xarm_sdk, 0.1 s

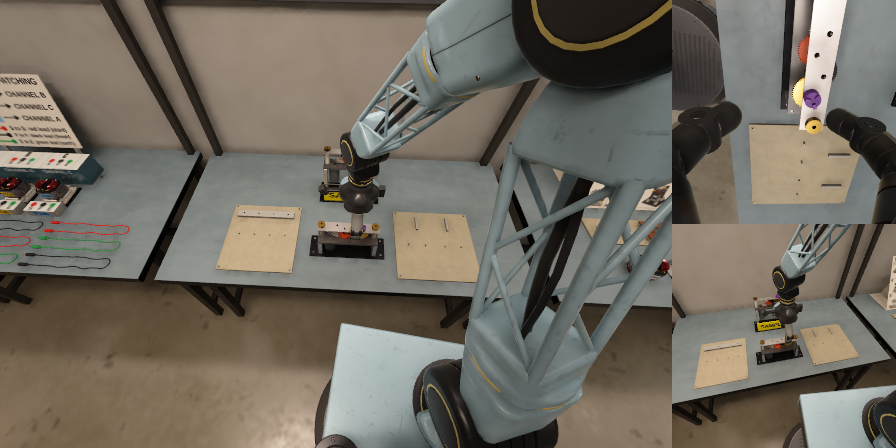R 489 241 1125, 4 2 -100, 99 12 5, 70, tips 0 -47 175, 30 122 160, 0 46 177, -30 125 157. Base. Camera 10 216 1790, 56 10 -82, 17 -98 0
arm.set_servo_cartesian([488.7, 241.0, 1124.8, 177.4, -0.6, 96.9])
arm.set_gripper_position(391)
arm.move_thumb(0.0, -47.4, 174.7)
arm.move_index(30.3, 121.6, 159.8)
arm.move_middle(0.0, 45.9, 176.5)
arm.move_ring(-30.3, 124.9, 156.9)
base.move(0.0, 0.0, 0.0)

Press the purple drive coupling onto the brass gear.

arm.set_servo_cartesian([487.5, 242.6, 1125.1, 177.8, -0.6, 96.9])
arm.set_gripper_position(385)
arm.move_thumb(0.0, -46.5, 173.7)
arm.move_index(30.3, 124.6, 156.8)
arm.move_middle(0.0, 45.8, 176.8)
arm.move_ring(-30.3, 124.8, 157.1)
base.move(0.1, 0.0, 0.0)
